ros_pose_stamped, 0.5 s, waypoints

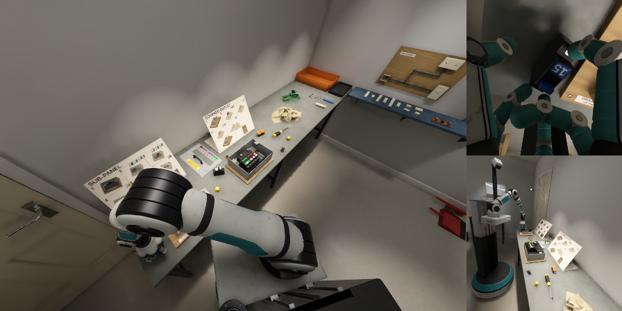R 233 490 68, 0 0 -100, 0 -100 0, 55, tips 0 -61 147, 53 -17 147, -12 -17 93, -14 19 146, -24 -7 147. Base. Camera 15 173 921, 62 -15 -77, -23 -97 0
pose: {position: {x: 0.2330, y: 0.4897, z: 0.0685}, orientation: {x: -1.000, y: 0.001, z: -0.001, w: 0.001}}
gripper: {position: 0.0546}
thumb: {thumb_x: 0.0000, thumb_y: -0.0612, thumb_z: 0.1467}
index: {index_x: 0.0525, index_y: -0.0168, index_z: 0.1466}
middle: {middle_x: -0.0120, middle_y: -0.0167, middle_z: 0.0934}
ring: {ring_x: -0.0142, ring_y: 0.0194, ring_z: 0.1463}
little: {little_x: -0.0236, little_y: -0.0074, little_z: 0.1469}
base: {forward: 0.0000, left: 0.0000, turn_left: 0.000}

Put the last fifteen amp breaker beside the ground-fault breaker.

pose: {position: {x: 0.2330, y: 0.4897, z: 0.0685}, orientation: {x: -1.000, y: -0.001, z: 0.003, w: 0.002}}
gripper: {position: 0.0485}
thumb: {thumb_x: 0.0000, thumb_y: -0.0614, thumb_z: 0.1465}
index: {index_x: 0.0373, index_y: -0.0117, index_z: 0.1471}
middle: {middle_x: -0.0123, middle_y: -0.0169, middle_z: 0.0938}
ring: {ring_x: -0.0087, ring_y: 0.0120, ring_z: 0.1465}
little: {little_x: -0.0144, little_y: -0.0045, little_z: 0.1471}
base: {forward: -0.0004, left: 0.0004, turn_left: 0.000}
